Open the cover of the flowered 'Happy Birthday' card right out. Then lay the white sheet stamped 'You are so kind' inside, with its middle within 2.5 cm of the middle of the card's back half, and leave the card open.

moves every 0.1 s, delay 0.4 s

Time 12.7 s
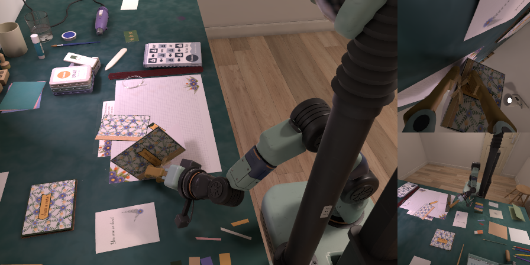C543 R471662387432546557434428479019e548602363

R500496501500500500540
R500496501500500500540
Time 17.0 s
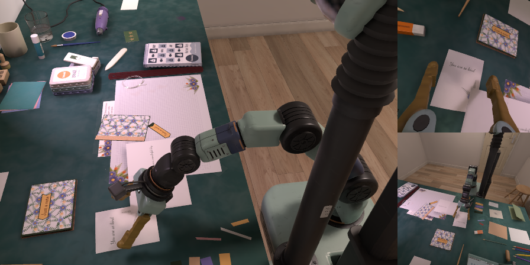C543 R455664355438578490476494597100e541607367

hold
hold
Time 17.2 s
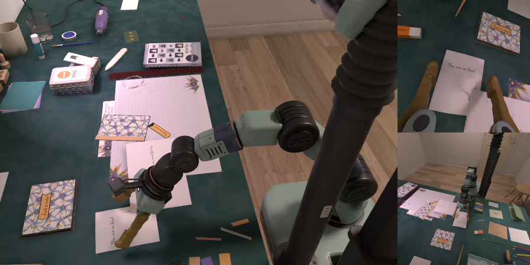C543 R454666356437577487478499598100e540607368

R500504500
R500508500
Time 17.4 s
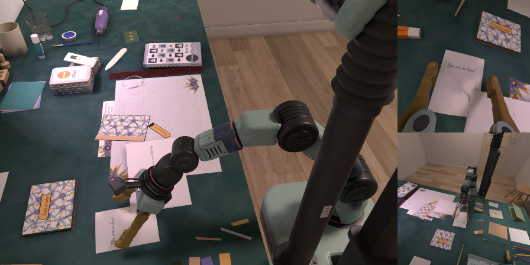C543 R454666356437577486478500598100e540607368

R500509500
R500506500500501500500
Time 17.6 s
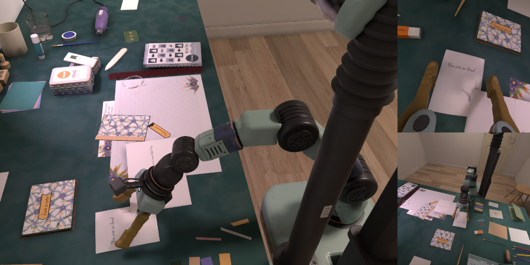C543 R454666356437577486479500598100e540607368

R500503500
R501502500500500500500
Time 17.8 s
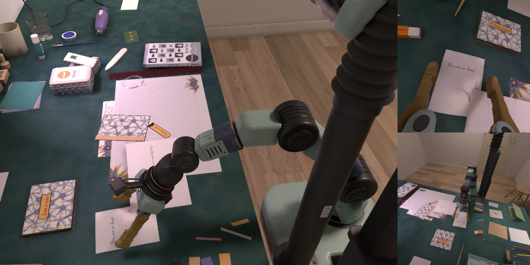C543 R454667356437577486479500598100e540607368

R501502500
hold
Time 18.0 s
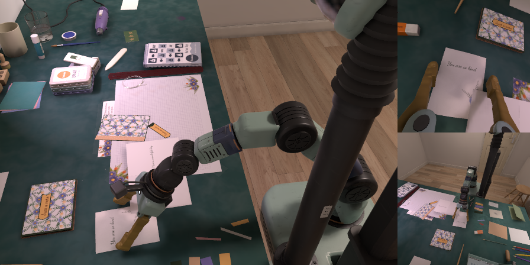C543 R454669356437577486479500598100e539608368

hold
R501502500500500500490
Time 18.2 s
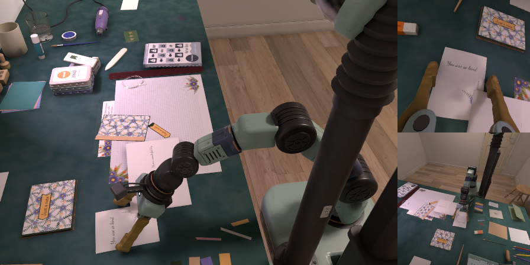C543 R454670356437577487479500598100e539608368

R501502500500500500490
R501501500500500499490
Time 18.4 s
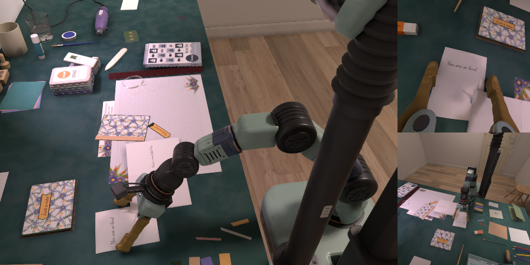C543 R454670356437576487479500598100e539608368

hold
R501502500500500499490
R500502499500500500496
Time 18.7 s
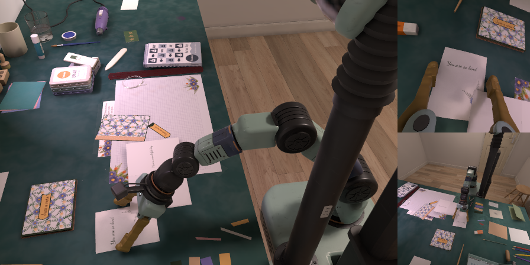C543 R454670356437576487479500598100e539608368

hold
hold
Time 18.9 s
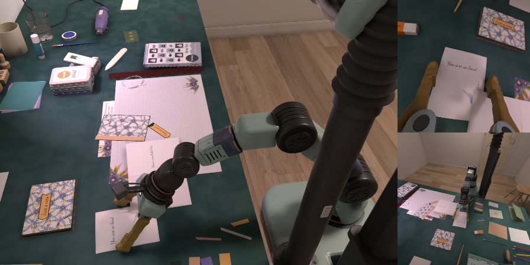C543 R454670356437576487479500598099e539608368

hold
R500502500500500499490
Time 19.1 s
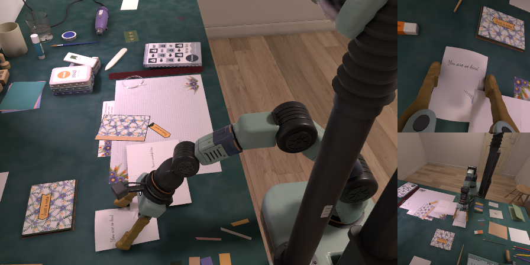C543 R454669356437576487479500598091e539608368

R500502500500500499490
R499503500500499500493
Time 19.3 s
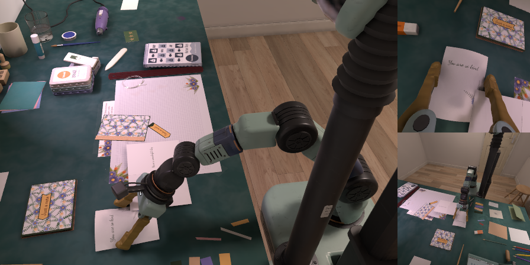C543 R454669356437576487479500598088e540608368

hold
R499503500500500499490
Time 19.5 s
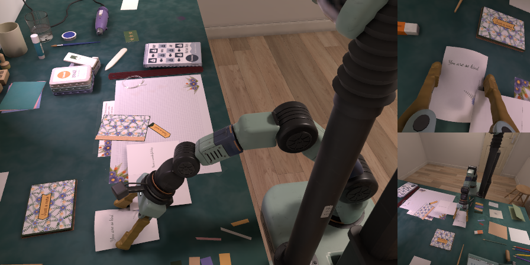C543 R454669356437576487479500598088e540607368

R499503500500500499490
R499503499500500500493
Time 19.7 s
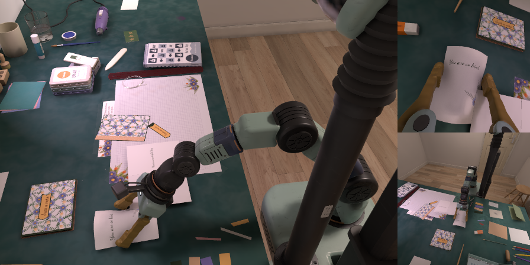C543 R455669356437576487480500598080e540607368

hold
hold
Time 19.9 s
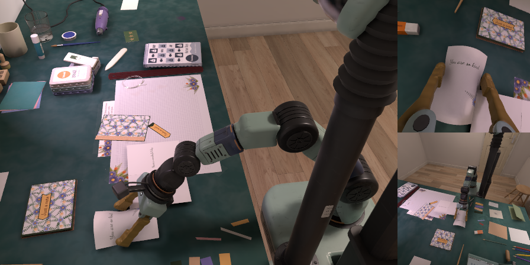C543 R455669356437576486479500598075e540607368

hold
R500500496
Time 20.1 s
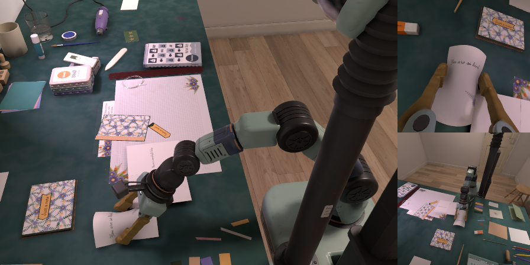C543 R455669357437576486479500598066e540607368

R501494489
R502484485
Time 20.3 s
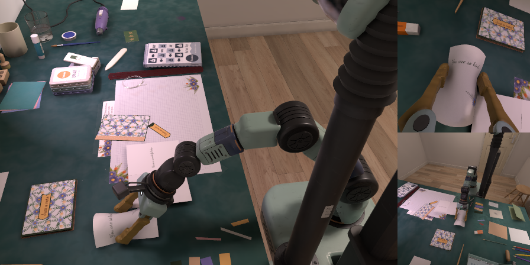C543 R455669356437576486479500598061e540607368

R503474487
R502473492
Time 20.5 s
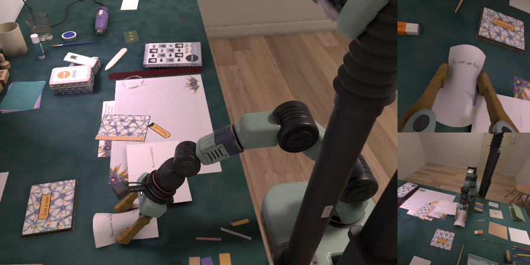C543 R455669356437576486479500598061e540607368

R500479497
R500486499
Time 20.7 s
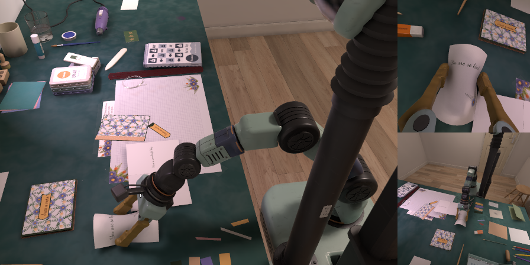C543 R455667353437576486479500598061e540607367

hold
R500498500500500500500
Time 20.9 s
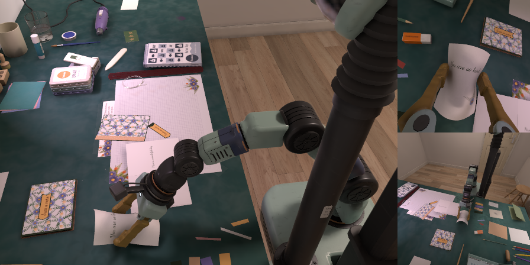C543 R456661351437576487479500598061e542606366

hold
hold
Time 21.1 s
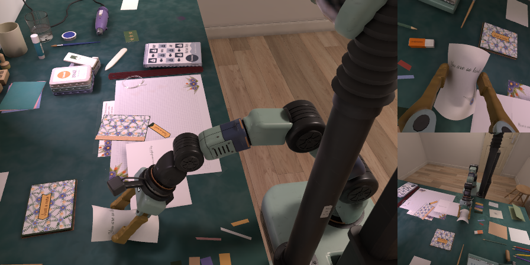C543 R456658351437576487479500598061e543605366

R503499512
R505498525
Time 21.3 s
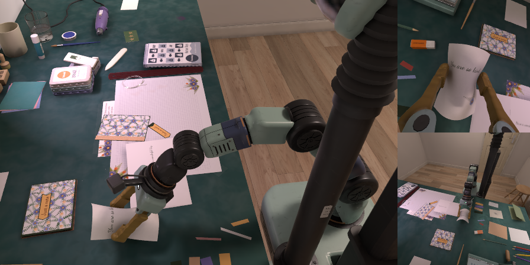C543 R456657351437576487479500598061e543605366

R508496538
R509496545500501500500
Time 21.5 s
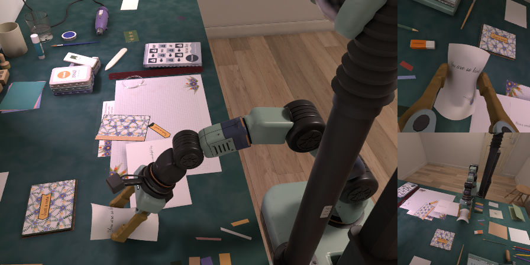C543 R456657351437576487479500598061e543605366

R510498549
R510500549
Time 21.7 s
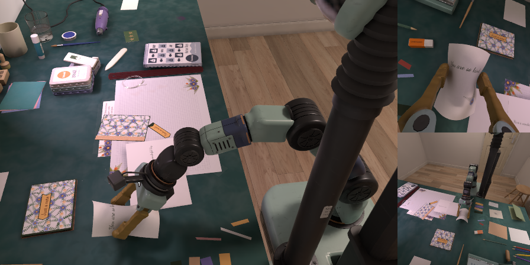C543 R456656354437576487479500598061e543604367

R510502549
R510504549
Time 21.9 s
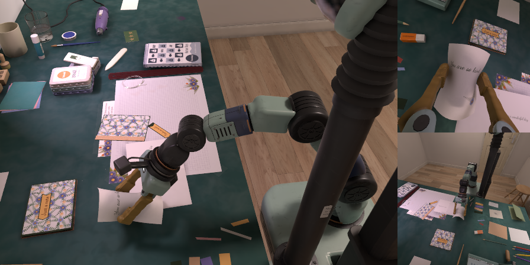C543 R458655362437576486479500598061e545603370

R510507549
R510510548501501500500
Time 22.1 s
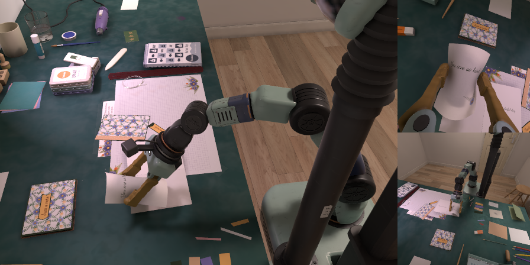C543 R460655373437576486479500598061e547602374

R508513541
R506516532501501499500
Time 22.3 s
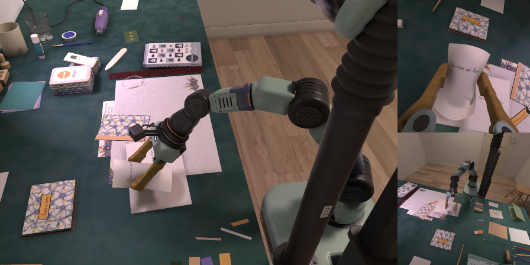C543 R461656383437576486479501598061e547602378

R504517521
R503516512
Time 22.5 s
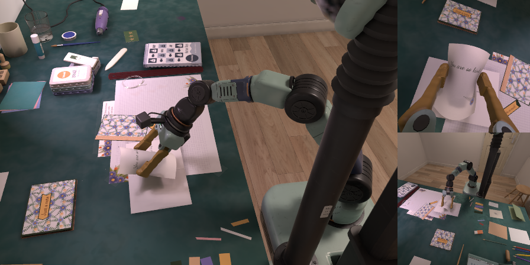C543 R463657393437576486479501598061e547602382

R502511506
R501507502
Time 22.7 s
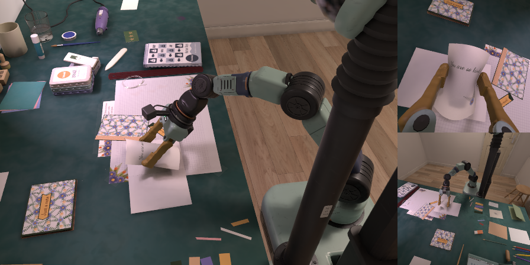C543 R465660401437576487480500598061e547604386

R500503500
hold
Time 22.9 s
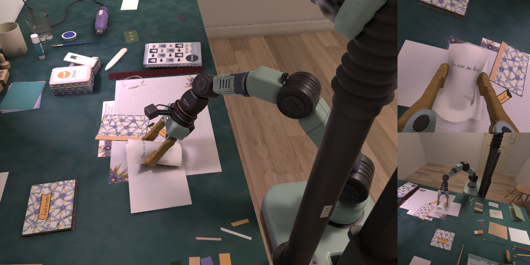C543 R465664405437577487480500598061e546606389

hold
hold
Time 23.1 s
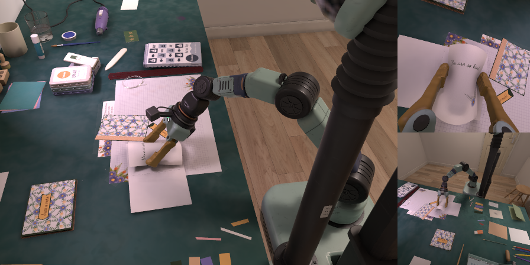C543 R465666406437577487480500598061e545606389

R500500500500500500539
hold
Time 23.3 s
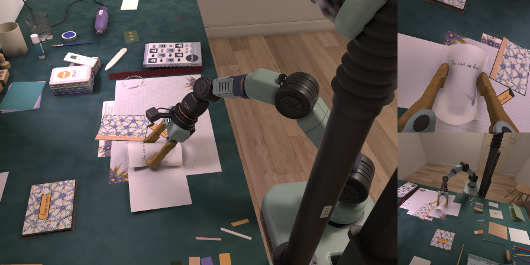C543 R465666406437577488480500598061e545606390

hold
hold
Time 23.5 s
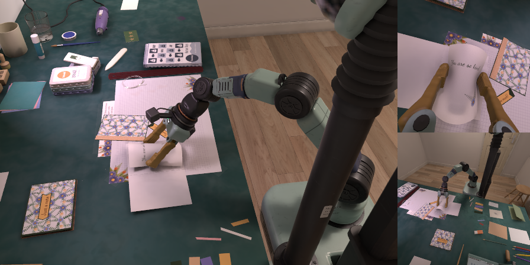C543 R465666406437577488480500598061e545606389

hold
hold
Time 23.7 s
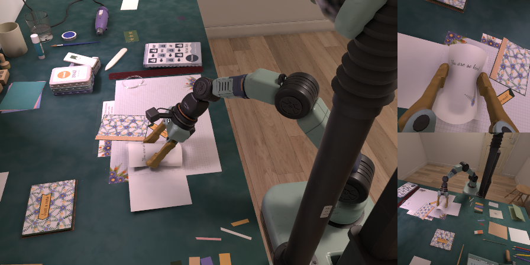C543 R465666406437577488480500598061e545606389

R501498500
R501492500
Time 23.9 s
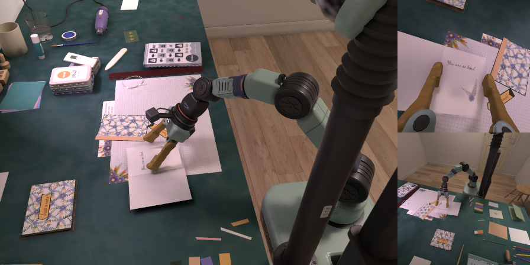C543 R465666406437577488480500598096e545607390

R502483500
R508471501
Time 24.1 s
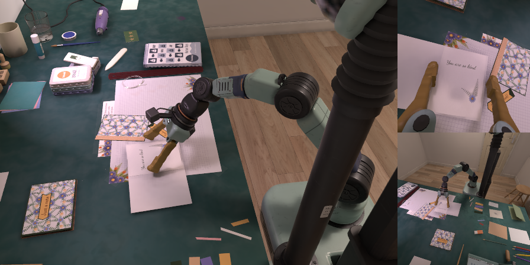C543 R465666406437577488480500598100e545607390

R515464503
R521464504
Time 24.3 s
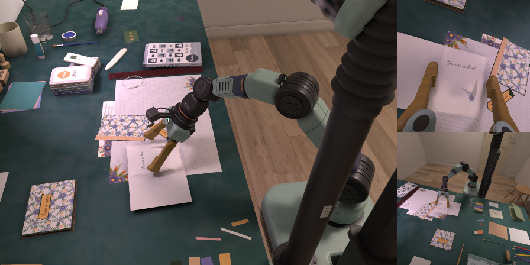C543 R466666406437577488480500598100e545606389

R524469504
R519479503
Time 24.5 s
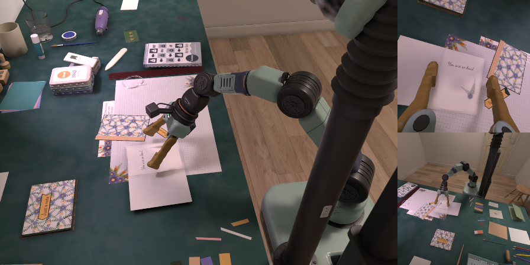C543 R466661406437577488480500598100e546606389

R511488502
R504495501
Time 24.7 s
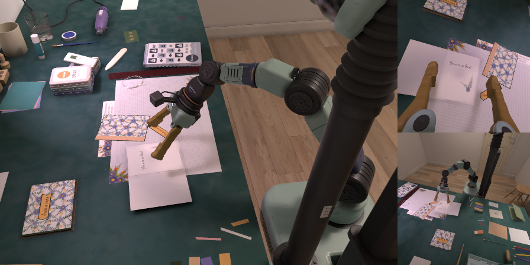C543 R470653407437577488481499598100e549603388

hold
hold
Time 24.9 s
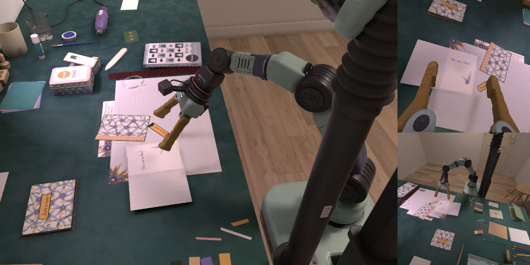C543 R475647408437577488481499598100e554600387

hold
R501500500
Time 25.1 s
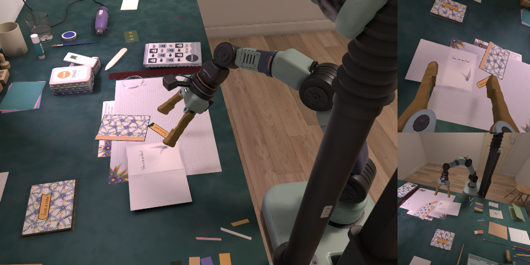C543 R476645408437577488481500598100e556599387

hold
hold
R500500500
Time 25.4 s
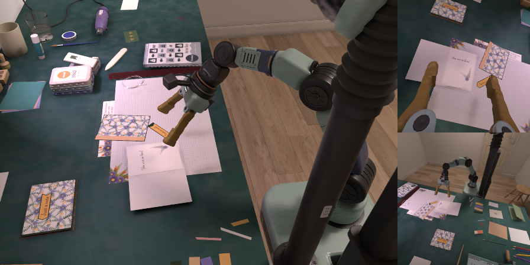C543 R476645408437577488480500598100e556599387

hold
hold
hold
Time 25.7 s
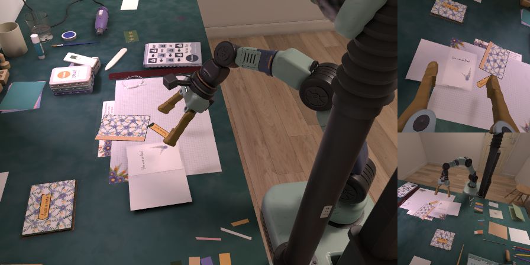C543 R477645408437577488480500598100e556599387

hold
hold
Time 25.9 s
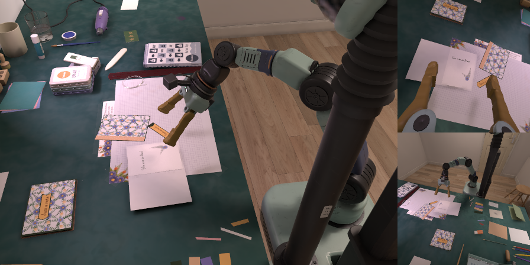C543 R477645408437577488480500598100e556599387

hold
hold
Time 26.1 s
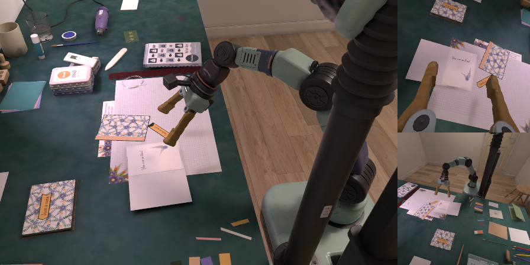C543 R477645408437577488480500598100e556599387

hold
hold
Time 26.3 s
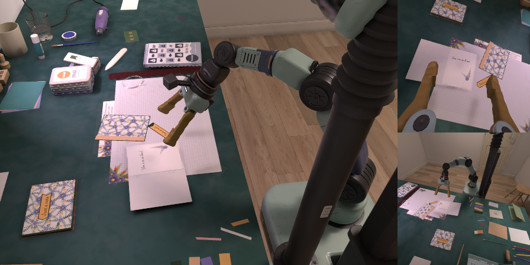C543 R477645408437577488480500598100e556599387

done
